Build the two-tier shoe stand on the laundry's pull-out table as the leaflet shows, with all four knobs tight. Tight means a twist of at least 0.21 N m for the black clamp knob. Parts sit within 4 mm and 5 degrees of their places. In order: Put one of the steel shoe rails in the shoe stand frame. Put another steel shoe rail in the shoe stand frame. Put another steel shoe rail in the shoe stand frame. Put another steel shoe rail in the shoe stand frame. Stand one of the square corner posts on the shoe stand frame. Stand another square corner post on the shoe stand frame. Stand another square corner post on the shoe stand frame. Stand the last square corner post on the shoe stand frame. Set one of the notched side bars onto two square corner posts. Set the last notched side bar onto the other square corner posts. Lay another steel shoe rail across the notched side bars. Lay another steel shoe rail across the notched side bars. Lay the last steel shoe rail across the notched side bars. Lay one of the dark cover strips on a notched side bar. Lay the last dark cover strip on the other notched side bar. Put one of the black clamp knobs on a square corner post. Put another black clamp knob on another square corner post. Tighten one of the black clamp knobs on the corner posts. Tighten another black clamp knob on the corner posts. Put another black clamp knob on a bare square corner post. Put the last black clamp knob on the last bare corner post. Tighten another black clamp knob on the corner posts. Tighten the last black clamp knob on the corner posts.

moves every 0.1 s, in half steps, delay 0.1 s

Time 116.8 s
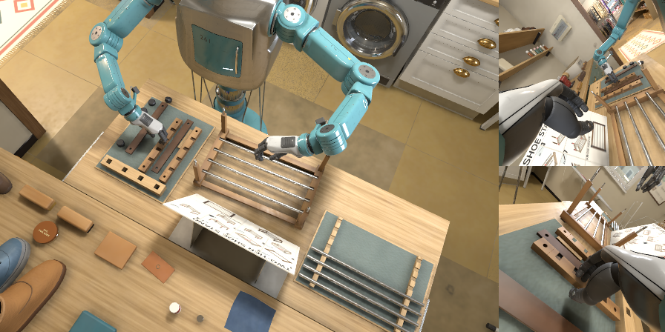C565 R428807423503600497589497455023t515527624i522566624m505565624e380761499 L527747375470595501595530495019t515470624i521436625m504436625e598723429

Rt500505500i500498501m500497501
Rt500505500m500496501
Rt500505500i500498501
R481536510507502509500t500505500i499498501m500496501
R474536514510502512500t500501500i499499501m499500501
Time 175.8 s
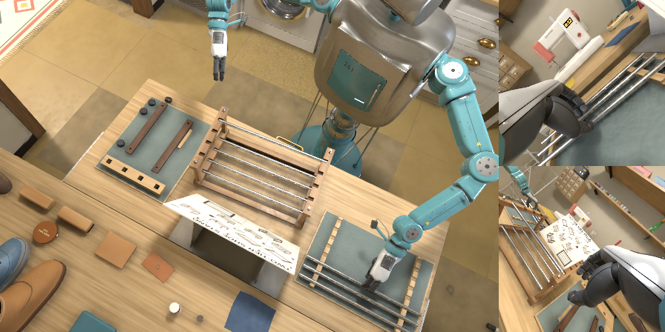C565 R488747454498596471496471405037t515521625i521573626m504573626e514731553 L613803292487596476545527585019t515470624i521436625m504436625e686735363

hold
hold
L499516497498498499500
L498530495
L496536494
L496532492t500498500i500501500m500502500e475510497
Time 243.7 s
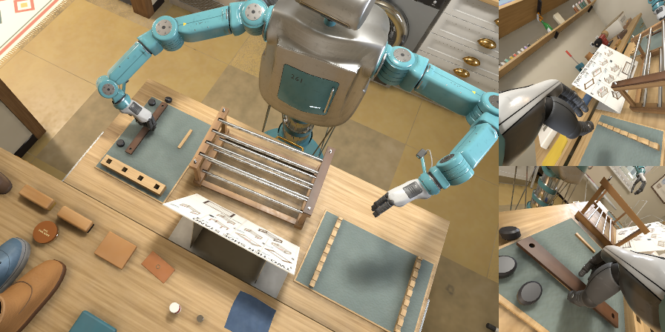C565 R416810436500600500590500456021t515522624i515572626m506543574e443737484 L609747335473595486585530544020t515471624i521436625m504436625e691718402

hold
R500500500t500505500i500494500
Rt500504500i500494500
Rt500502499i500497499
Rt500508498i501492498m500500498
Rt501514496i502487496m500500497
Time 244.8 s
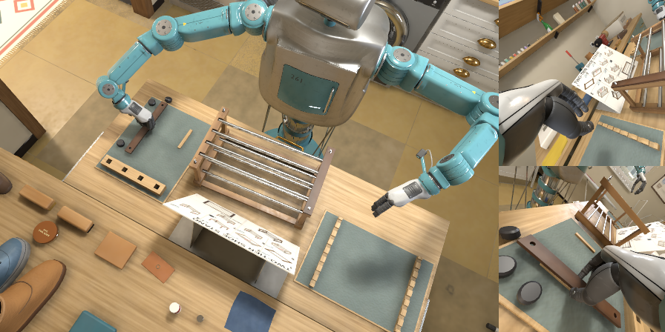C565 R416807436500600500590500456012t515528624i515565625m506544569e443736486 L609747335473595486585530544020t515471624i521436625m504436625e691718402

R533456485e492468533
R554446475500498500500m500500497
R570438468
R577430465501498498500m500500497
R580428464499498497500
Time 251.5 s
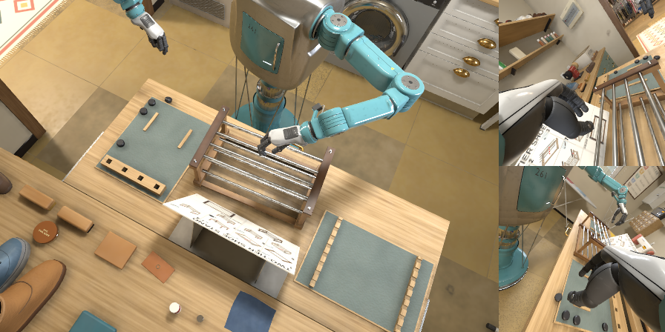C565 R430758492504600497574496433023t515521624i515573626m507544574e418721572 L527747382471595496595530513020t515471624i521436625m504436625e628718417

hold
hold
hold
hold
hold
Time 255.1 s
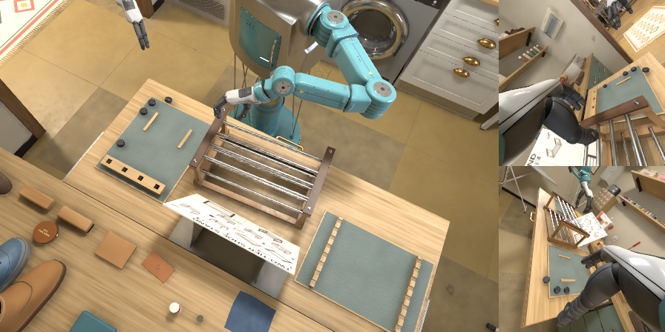C565 R412752497504598482534482408096t516488623i524606624m507606625e422720594 L494747415475596484597525500055t516488625i524418625m506419625e597715407

R460484504489536496500 L425512579488506498500t500496500e390496484
R460484504489534496500 L429524576490506498500t500488499i500505500m500506499e394498492
R462486505491532496500 L432538573490506498500t499500500i500501500m500501500e393510500
R466488504493528497500 L435550570488506498500t500501500m500499500
R475492503494522498500 L439564565488506498500t500504500i500498500
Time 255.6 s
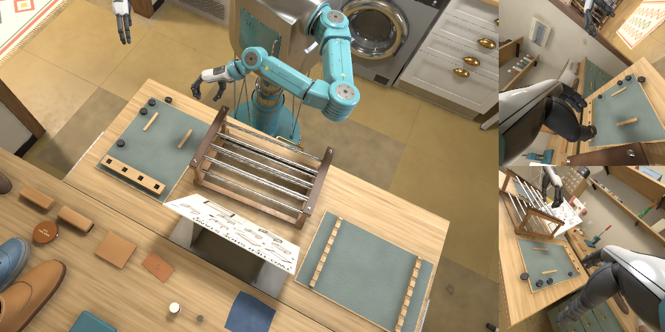C565 R402748498500596473505473404096t516488623i524606624m507606625e425719599 L475753435477594476597522493042t515481624i524424626m506425625e569717405

R482494502496516500500 L443568562487506500500
L443570560487506500500
R497498501498502499500 L443570560487506500500e413538533
R500500500 L445570561490506498500e417538539
L445570561490506498500e420540547
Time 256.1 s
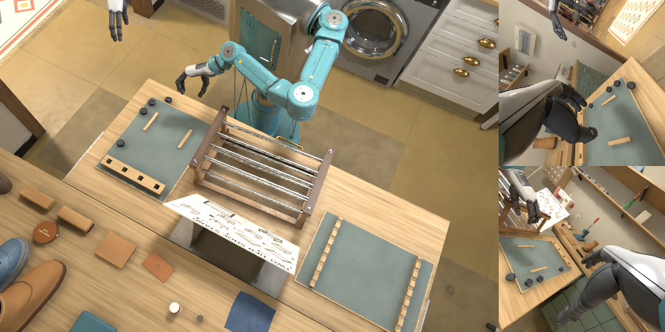C565 R399747498498596471495470405096t516488623i524606624m507606625e426719600 L461769449477592467597520486046t515483624i524423626m506423625e549725411

L445570561487506500500e425542553
L443570560487506500500e429542559
L443572560489506500500e433542565
L443570560490506498500
L447568557490504498500e452558572
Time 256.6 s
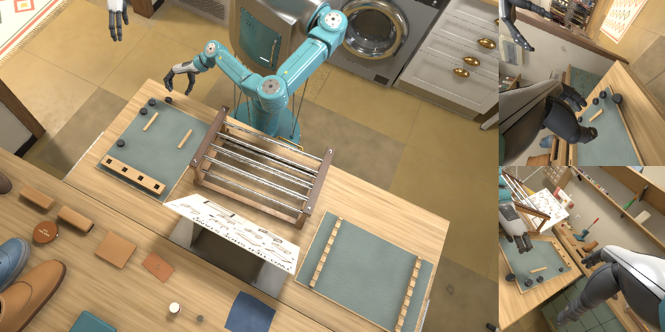C565 R399747498499595470495470405096t516488623i524606624m507606625e426719600 L447787465476588459596517480046t515484624i524423626m506423625e530735425

L453560551489504500500e469574572
L464548540492504499500e486568559
L476534525494504500500e495550543
L489528511e503538525
L497524503e508530512
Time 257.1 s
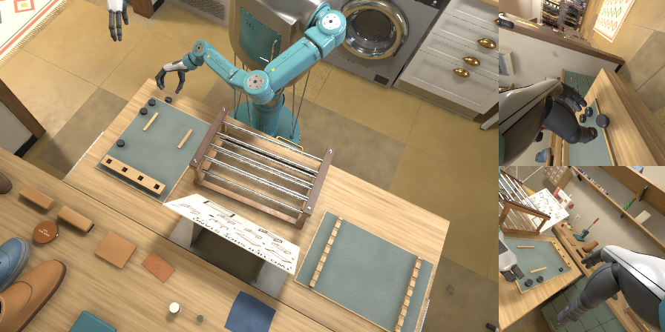C565 R399747498499595470495470405096t516488623i524606624m507606625e426719600 L436801476476585453596513475046t515484624i524423626m506423625e522750442

L500516500e510522508
Le507516505
hold
hold
hold
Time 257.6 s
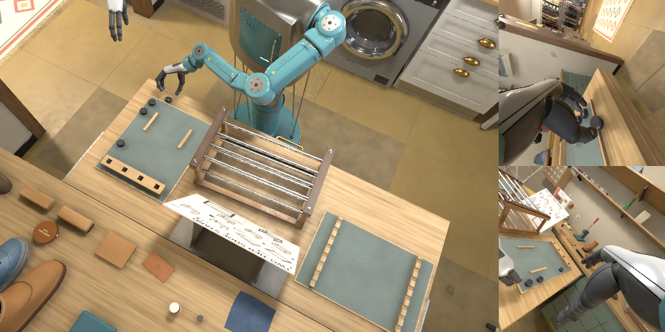C565 R399747498499595470495470405096t516488623i524606624m507606625e426719600 L435805477475585453596514475046t515484624i524423626m506423625e523756444

hold
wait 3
L498518489499500502500e511518504
L497536480497500503500e520536510
L495538479e521540512
L494530483t500497500i500503500m500502500e517534513
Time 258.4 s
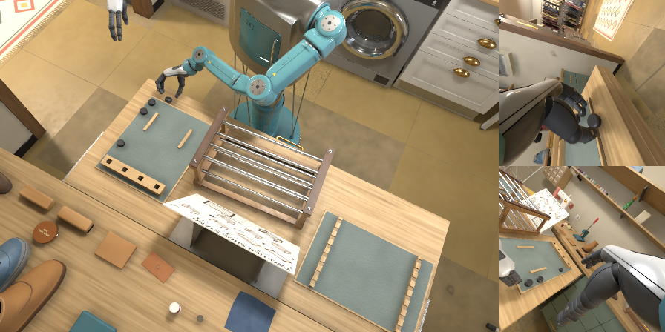C565 R399747498499595470495470405096t516488623i524606624m507606625e426719600 L435808475475584452596514475046t515484624i524423626m506423625e525759445

L493518489t500491500i500509500m500508500e509520510
Lt500488500i500512500m500512500
L500500500t500496500i500502500m500501500
Lt501487497i499506498m500506498
Lt500502500i500501500m500504500
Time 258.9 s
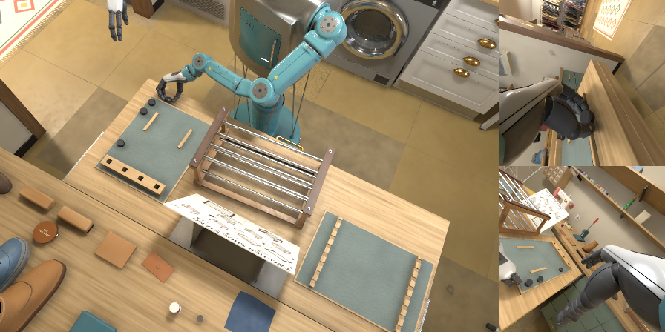C565 R399747498499595470495470405096t516488623i524606624m507606625e426719600 L434812473474584452596515474028t515474624i524432626m506432625e528764447

Lt500491498i500507499m500506499
Lt502480494i499513497m500509497
Lt502477492
Lt502480494m500508497
L501500498t502482495
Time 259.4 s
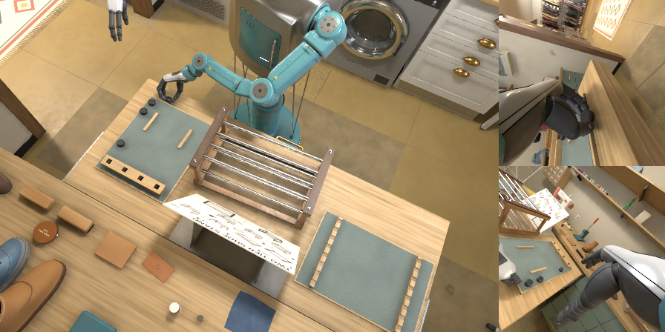C565 R399747498499595470495470405096t516488623i524606624m507606625e426719600 L434812472474584452596515474022t515471623i524434625m507434625e528764447

Lt502483495i498511497
Lt502485496i498510498m499507498
Lt501487497i498509498m499506499
Lt501488497i499508498m500505499
Lt501490497i499507498m500504498
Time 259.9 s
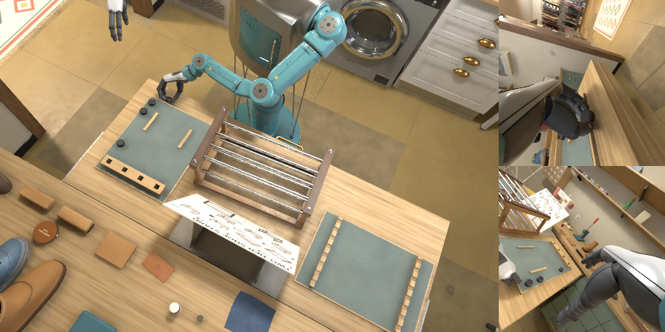C565 R399747498499595470495470405096t516488623i524606624m507606625e426719600 L434812472474584452596515474023t515472624i524434626m506434625e528764447

Lt501491497m500503498
Lt501492498i499506498m500503499
Lt501491498
Lt502487497i499507498m500505499
Lt502485496i499508498m500505498
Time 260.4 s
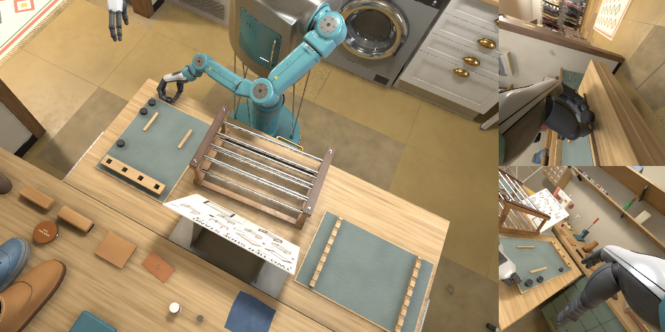C565 R399747498499595470495470405096t516488623i524606624m507606625e426719600 L434812472474584451596515474023t515473624i524434625m506434625e528764447

hold
hold
R504522482504498500500t500506501i500496501m500499500 L502490505
R510544463508498501500t500511501i500491501m500493500 L507480511t502487497
R512566445511498500500t500515501i500486501m500488500 L508476514
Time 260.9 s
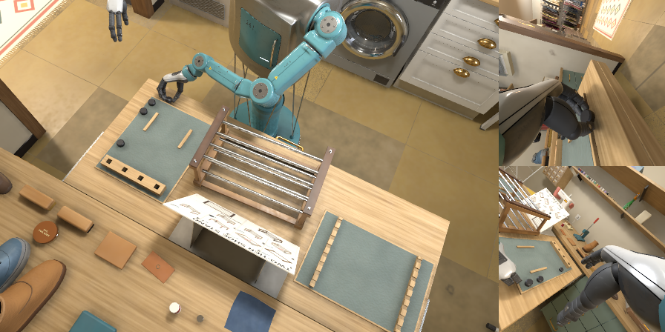C565 R399750496499596472496472404096t516491624i524603625m507605625e424720597 L434811473474584451596515474023t516472624i524434625m506434625e528763446

R516576435513496500500t499513500i500488500m500488500 L509474510
R517582432513496500500t499513500i500489500m500488500e473516430 L514462497502498501500
R518580430513496500500t500513500i500489500m500488500 L524448477506496500500
R518580430515496501500t500507500i500489500m500488500 L536432462508496501500t501488497i499507498m500504499
R520582431515496501500t500505500i500496500m500494500 L543418454510496502500e530470437
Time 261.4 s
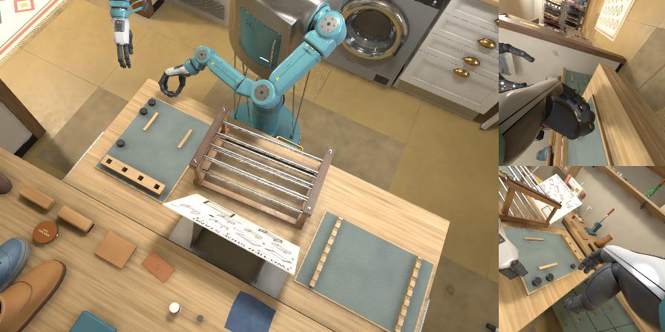C565 R403768481500598482499482402060t515511624i524585626m507587625e418724583 L438802473475584453596515476023t516472624i524434625m506435625e529762442

R517582432513496500500t500503500i500496500m500495500 L544412450511496500500t501486496i498508498m500505498
R517582432513496500500t500502500m500499500 L544410450511494500500t501485496i498509498m500506498
R516578434512496502500t501512499i500492499m500494499 L546412451511494500500
R516572440512496502500t500502500i500498500m500498500 L547410449511494500500
R514558452508498501500t500498500i500502500 L547410449511494500500
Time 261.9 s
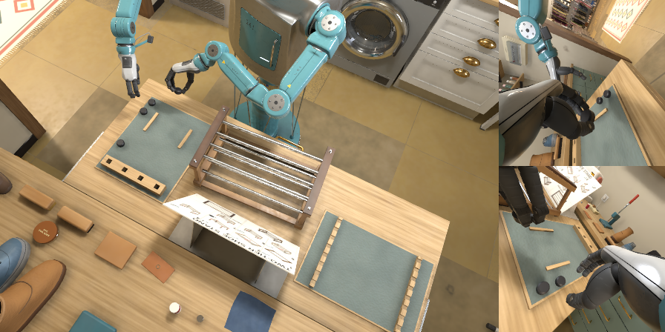C565 R408791462500600496503496400040t515521624i524574625m506577625e417734556 L451778459475589461597519482023t516472624i524434626m507434625e540752424

R508542467506498500500e508512450 L544410450511494500500t502487496e537454454
R503532482i500502500 L544412450511496500500e538452457
R500524494 L547412449511496500500e538454461
R502518501 L547412449511494500500e541456464
L549416448510494502500
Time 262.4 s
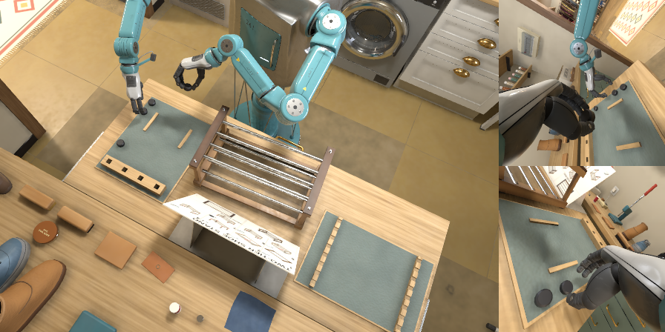C565 R409801456500600500505500400046t515517624i524577625m507577625e418736549 L462757447476592468597521487023t516472624i524434626m507435625e548743415

L555426439512494502500t501485496
R500500500 L565444430513494500500
L571464424510494502500
L575482421510494502500
L575494419510496502500
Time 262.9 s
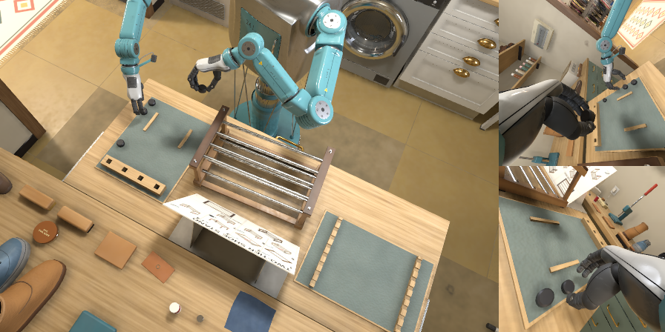C565 R410802456500600500505500400046t515517624i524577625m507577625e419737549 L477740431476594476597523495023t516472624i524434626m507435625e566736407

L575500419512496502500
L576500417512494502500
L576500417510494502500
L576500417509494504500
L577502420509494504500
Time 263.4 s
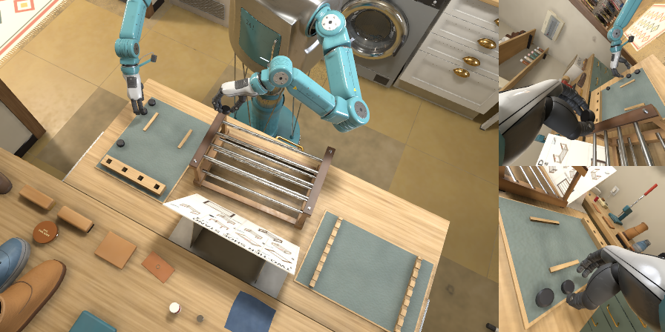C565 R410802456500600500505500400046t515517624i524577625m507577625e419737549 L499739408474595485597526502023t516472624i524434626m507435625e599735409

L577500420510494502500
L575502419510496502500
L573508421512496502500e563474526
L568518427512494502500
L549532450507494503500
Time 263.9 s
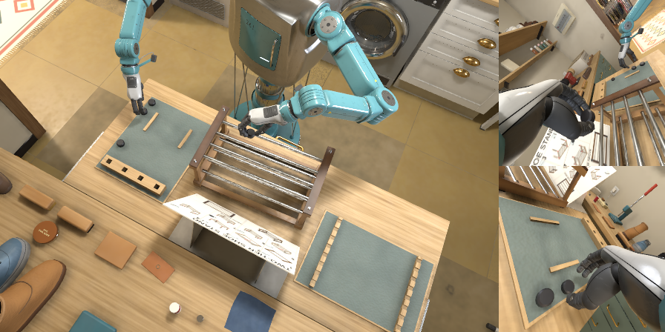C565 R410802456500600500505500400046t515517624i524577625m507577625e419737549 L517740389472596492596528508023t516472624i524434626m507435625e615730414

L524542475506496502500
L508530490
hold
L500502500
Lt501486496
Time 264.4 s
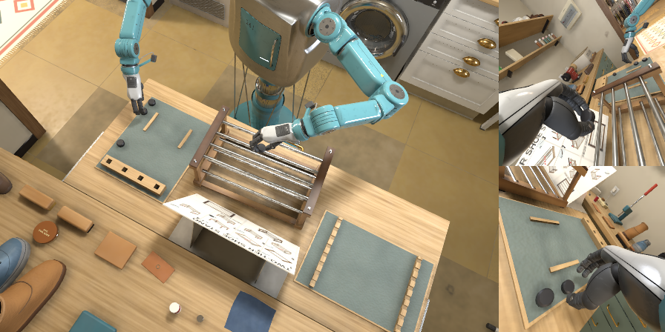C565 R410802456500600500505500400046t515517624i524577625m507577625e418737549 L524747382471596496595529512023t516472624i524434626m507435625e621729417

hold
hold
R501522498
R501540498
R501544498
R501534498t500503500i500497500m500497500
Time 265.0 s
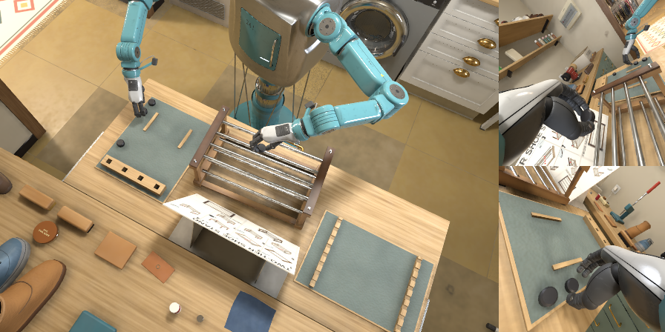C565 R410807456500600500505500400046t515517624i524577625m507577625e419739548 L524747382471596496595529512023t516472624i524434626m507435625e621728417

R502520501t500508500i500492500m500492500
Rt500512500i500488500m500488500
Rt500508499i500497499m500497499
R498500499t500499500i500499500m500499500
Rt500499500i500499500m500499500
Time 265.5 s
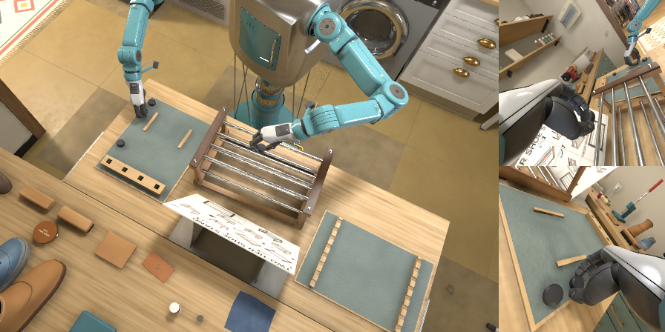C565 R410810456500600500505500400027t515527624i524569625m507569625e420741547 L523747382471596496595529512023t516472624i524434626m507435625e621729417

Rt501512497i499492499m500492498
Rt502525492i498486496m499487495
Rt500500501i500499500m500499500
R500494500t501511498i500494499m500495499 L497500503500494500500
R500480500t502523492i499489496m500489496 L492502505503484499500
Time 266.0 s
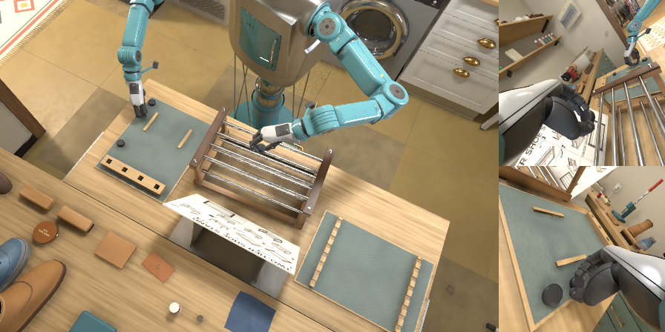C565 R410810456500600500505500400025t515527624i524566625m506566625e420741547 L523747382471596496595529513023t516472624i524434626m507435625e621729417

R500472500t503528490i498487496m499487495 L485504511503470497500t500488497i499508497m500504498
R500472500t502523492i498489497m499489496 L481506516504460495500t500491498i499507498m500503499
R502474501502496501500t502521493i498488497m500488496 L475506521505448493500t500490498m500504499
R503476503502488501500t501519494i498489497m500489496 L468508522505436491500t501486497i499508498m499506498
R505472508500478500500t501517495i499490497m500490497 L463508525505428491500t502483495i499510497m499507497
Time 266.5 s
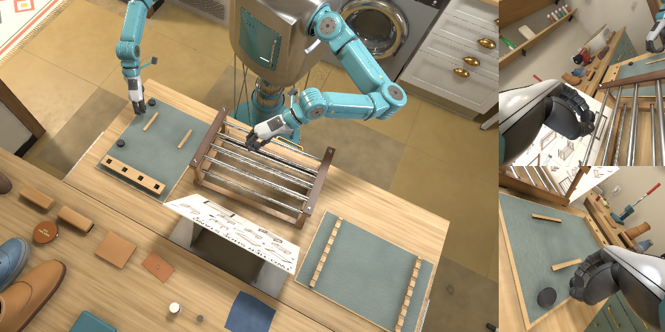C565 R410804456500600500507500400022t516529624i524565625m506566625e419739548 L519749386478597490586524545023t515473624i524434625m507435625e619729416

R508466512500468500500t501514496i499492498m500492497 L461508524507422494500
R511454515500458500500t501513497i499493499m500493498 L460508526507420494500t501486496i498509498m500506498
R513442518500448500500t500511497i499494499m500494498 L460508528507418492500m500505498
R513438518501444498500t500510497e498476489 L462508526507424492500e363498478
R513442518501446498500t500508498i499496499m500495499 L467506524508436496500t501488497i499508497e402454482
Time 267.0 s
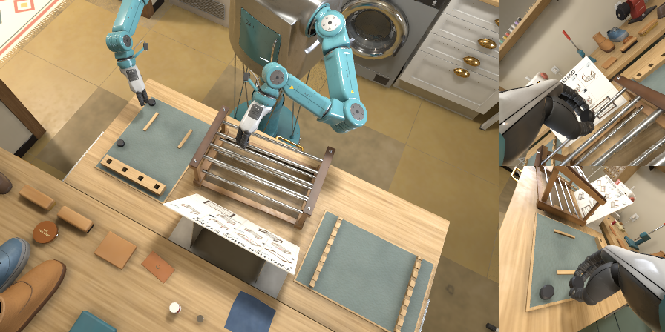C565 R413791460499600500546500411023t515528624i524565626m506566625e418735548 L508751393494599487532514594023t515472624i524434626m506435625e584738407

R515446516500450500500t500507499m500496499 L474506518507446498500m500505498e435410484
R514442518500446500500 L474508518508444501500t502489498i499508498m500504499e444384490
R516430521500438500500t501508498 L470508518510434502500t502487496m500505498e428374503
R517424523503430499500t501507498i499497499 L469508520510428502500t502485496i499509498e415390517
R517422523502430501500t501506499m500497499 L469506520510428502500t501486496e415416526
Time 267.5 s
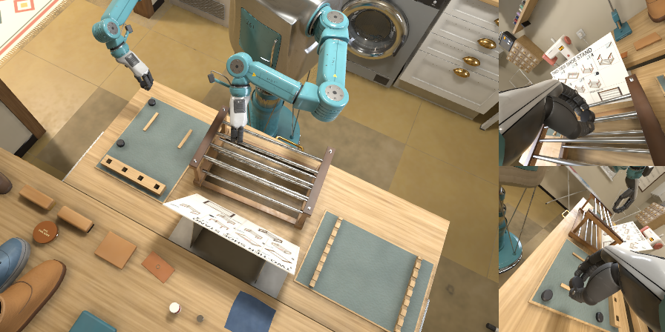C565 R416776465499600499581500442024t515527624i524565626m506566626e418730544 L502753398499600492483507598023t515472624i524434626m506435624e570716405

R518428522502434501500 L471506519508436501500t501488497i498508498e425440529
R516436519502442501500t501509498i500496499m500495498 L477506517507446503500e437464525
R513446516503452499500 L482504514506458502500e455476524
R510460512503462499500m500496499 L486504510504470501500m500504499e468482518
R507470509502470501500t500508498 L489502507504480501500e478486513
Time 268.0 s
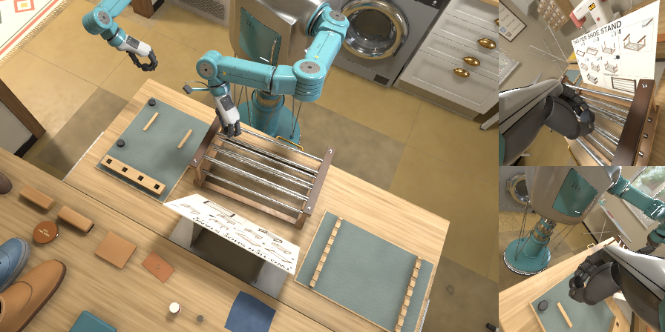C565 R420759470500600499600500491023t516527624i524565625m507566625e421721533 L496755403500600499438501578023t515472624i523434626m506435624e552702412

R504480506502480501500 Le493490506
R503488503502488501500m500496498 Lt501489497
hold
Rt500507498
Rt500509498i499496499
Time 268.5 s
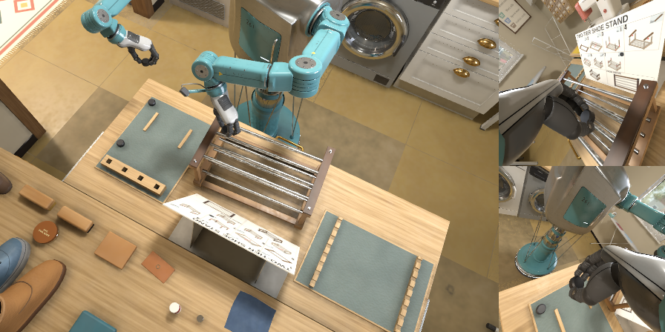C565 R421755471500600500600500504024t515527624i524565625m507566625e423717530 L495755403500600500433500574023t515472624i523434626m506435625e549700414

R500500500t501510498i499495499m500495499
Rt501513497i499494498m500494498
B503505505
Rt501511497 B510514515
Ri499495499 B517525527
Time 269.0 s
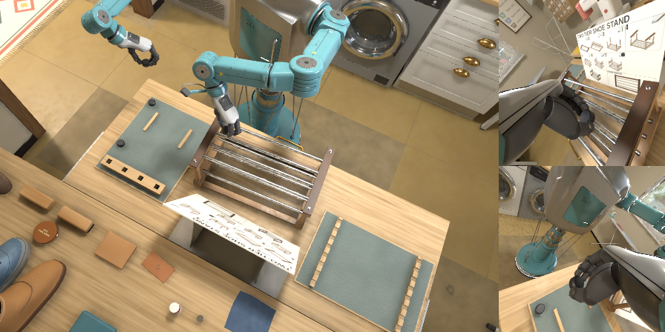C565 R422755469500600500600500505023t515527624i524565625m507566625e423717528 L496754402500600500432500573023t515472624i523434626m506435625e550700413

B523536537
B528544545
R503498499 B531548551
B533550554
B532550553
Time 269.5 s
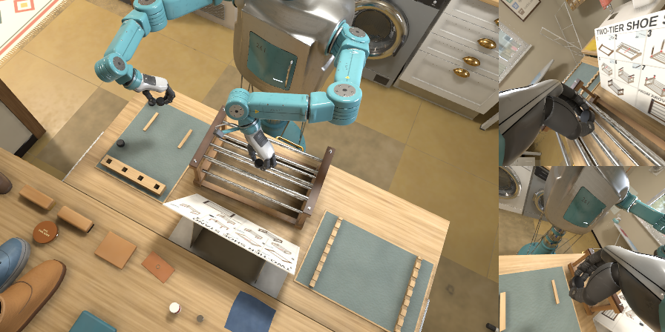C565 R444755418500600500597500523023t515527624i524565625m507566625e435717476 L530755366500600500420500560023t515472624i523434626m506435625e581700387

B530547549
B526541543
B520532534
R497500503498500499500 B514521523
R496500505 B507509511
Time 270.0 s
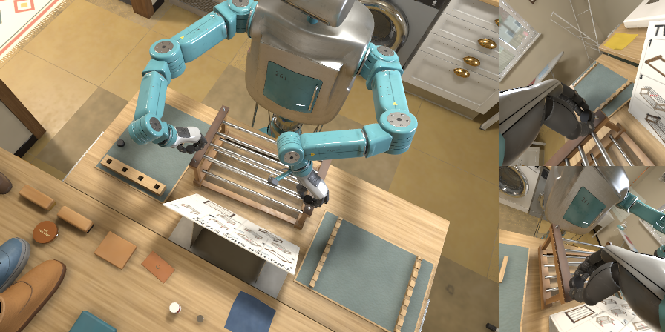C565 R470755381499600500593500538023t515527624i524565625m507566625e451717437 L562755342499600500412499547023t515472624i523434626m506435625e609700370

hold
L496498505499500497500
hold
hold
hold
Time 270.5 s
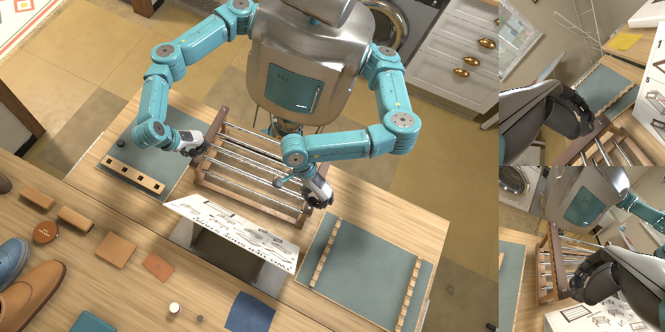C565 R470755381500600499593500538023t515527624i524565625m507566625e451717437 L562755342500600500412500547023t515472624i523434626m506435625e609700370

hold
hold
hold
R500512500 L499514497e499496502
R500526500 L497526497e493496502
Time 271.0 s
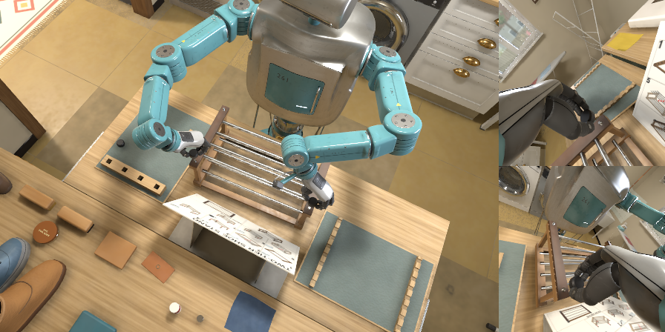C565 R470756380500600499592500538023t515527624i524565625m507566625e451718436 L562756342500600500412500547023t515472624i523434626m506435625e609699370

R498530499 L497528497e495496502
R500524500 L498524499e493496502
R500518500 L500516500e497492503
L500506500e497490503
Le497496501
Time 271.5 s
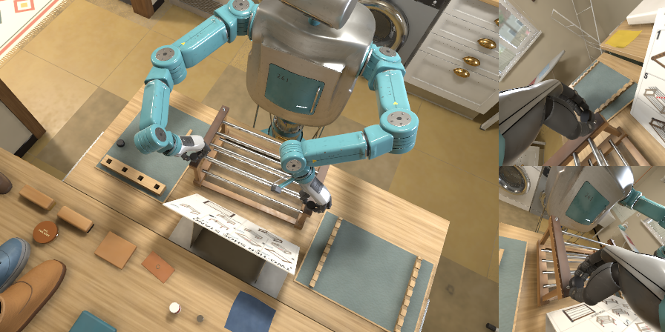C565 R470761380500600500592500538023t515527624i524565625m507566625e451720437 L562761342500600500412500547023t515472624i523434626m506435625e607698371

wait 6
L499500502
hold
hold
hold
R502510501502502501500 L502508501e502498501
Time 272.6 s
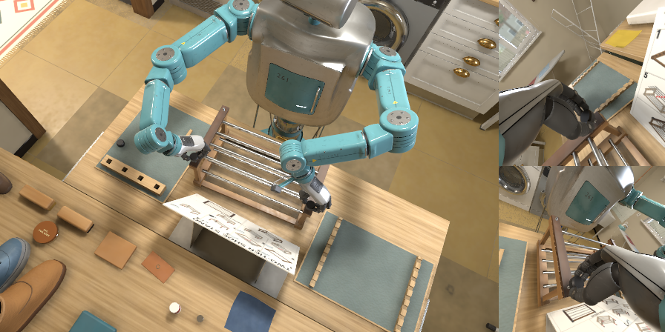C565 R470761380500600500592500538023t515527624i524565625m507566625e451720437 L562761342500600500412500547023t515472624i523434626m506435625e607698371

R502520501503502499500 L504516501e502498501
R502524501503500499500 L502522501501500503500e497496501
R500522500t502510498m499495499 L500522500e495494502
R500514500t502508499i499496499m499496499 L500512500500500500500t501491498i499507498m500503499e496500500
Lt501492498e497498501
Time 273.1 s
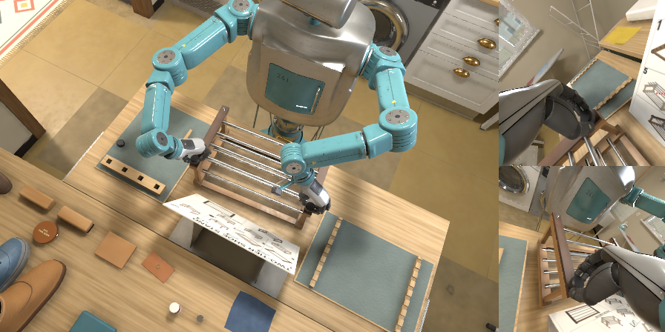C565 R470765381500600501593499538023t516527624i524565625m506566625e451722436 L562765342499600500412499547023t515473624i523434626m506435624e607697371

Rt501507499i499497499m500497499 Li499506498m500502499
Rt501506498
Rt501504499i499498500m500498500 Lt501490498
Lt501487497i499507498m500503499
Rt501508498i500497499m500497499 Lt502485496i499508498m500504499
R500504500500516500500t501509498i500496499m500496498 L501502498500516500500i499509498
R500504500500544500500t500508498 L501502498500544500500
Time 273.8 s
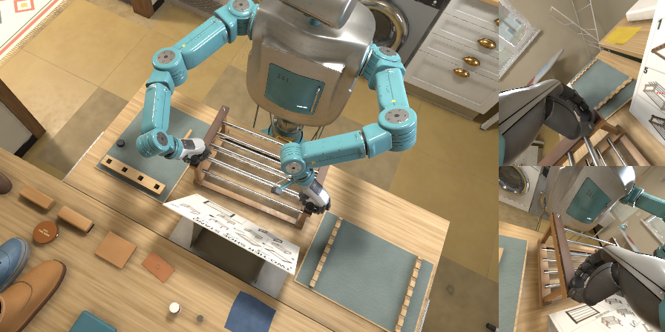C565 R470766381500600501593499538024t516527624i523565626m506566626e451723436 L562765342500600500412500547023t515473624i523434625m506435624e606697371

R498504499500574500500t501509498i499496499 L500502500500574500500
R498504499500598500500t501511498i499495499m500495499e436510589 L500502500500596500500t500488497
R500504500500610500500m500494498 L501502498500610500500
R500504500500616500500t501511497 L503502499502614501500e605498512
R500504500499612497500t501510498 L503502499502612501500t500489498i499508498m500503500
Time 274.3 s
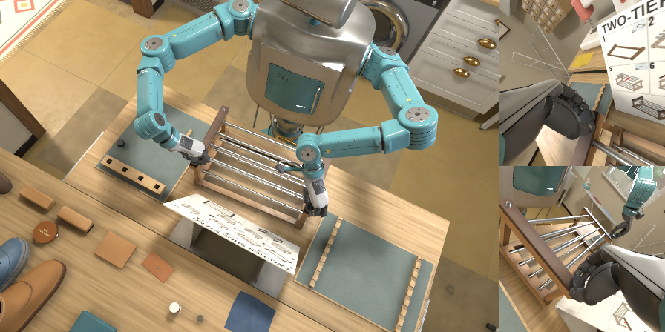C565 R470766380499600501592501462023t515528624i524565625m506566625e436724458 L562766342500600500470500595023t516473624i523434625m506435624e627694372

R500502500499604497500t501508498i499496499m500496499 L501502498500604500500e595514519
R502502501499598497500t501507498i499497499 L501502498499598502500t500490498i499507498m500502500
R502504501498594499500m500497499 L501504498500594500500t500491497i499506498e573518521
R500504500498592499500t501507499 L503504499502594501500t499493499i499505499m501500500
R500502500498588499500t501510498i500496499m500495499 L501504498502588501500t499495499i500504499
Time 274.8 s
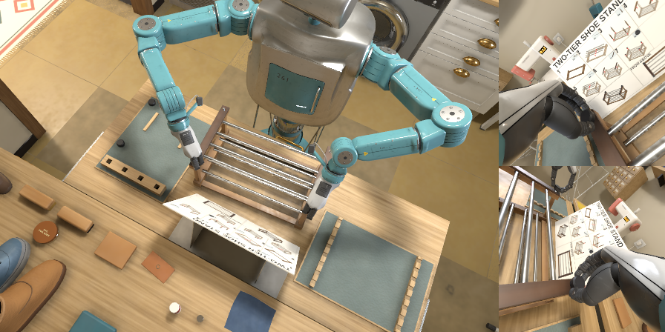C565 R470766381500600500527500404023t515527624i523565625m506566625e432721469 L562766342501600500557499582023t516473624i523434625m506435625e646698377

R501502498498582499500t501513497i499495498m500494498 L501504496500582500500t499492498i500505499m500501500
R501502498500578500500 L500502496500578500500
R499502497500580500500t502511497i499495499 L499502497502578501500t500494498
R501502498500582500500 L499502497501582503500t500493498e493578485
R500502500500586500500t502513497 L501502498501586503500t501491498i499506498m500503499e479586477
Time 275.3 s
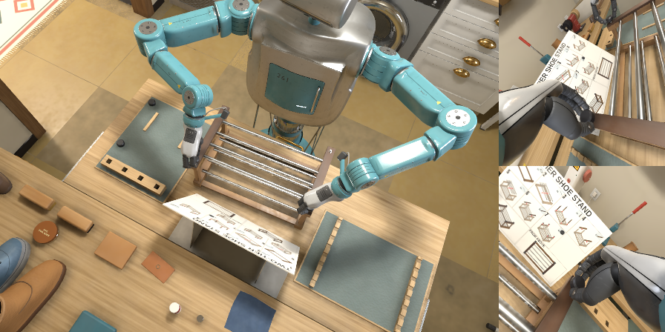C565 R470766380501600499455500411023t515528624i523565625m507566625e436721459 L562766342501600500597499523024t515473624i524434625m506434625e648708376

R500502500502596501500t501512497 L503504497502596501500t501488497i499507498m500504498
R500504500502608501500e554482413 L500502500500608500500t501487497
R501504498502614501500t501511498e562454414 L497502501500614500500t501486497i498508498
R500502500501614503500t501510498i499496499m500495499e568436423 L497502501500614500500i498509498m500505499
R500502500501600503500e564444437 L497502501503600499500
